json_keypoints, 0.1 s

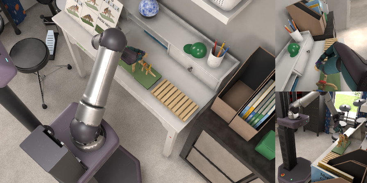R 568 130 224, 77 -18 -61, -24 -97 -2, 0, tips 15 39 124, 17 54 125, 6 45 63, -10 43 56, -22 42 51. Base. Camera -90 -402 1509, 33 29 -90, 64 -77 -1
{"arm": {"points": [475.6, 151.9, 297.3, 570.4, 139.9, 224.0, 565.5, 120.5, 223.6], "thumb": [15.2, 38.5, 124.0], "index": [16.5, 53.5, 125.4], "middle": [6.5, 44.8, 63.3], "ring": [-10.5, 42.6, 56.0], "little": [-21.9, 41.8, 50.7]}, "base": [0.0, 0.0, 0.000]}

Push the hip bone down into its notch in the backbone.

{"arm": {"points": [476.3, 166.5, 260.1, 571.4, 154.6, 187.1, 566.5, 134.9, 186.8], "thumb": [16.1, 48.8, 120.3], "index": [18.3, 42.8, 121.5], "middle": [6.5, 44.8, 63.1], "ring": [-10.7, 42.8, 55.8], "little": [-21.5, 41.7, 50.7]}, "base": [0.2, 0.0, 0.000]}
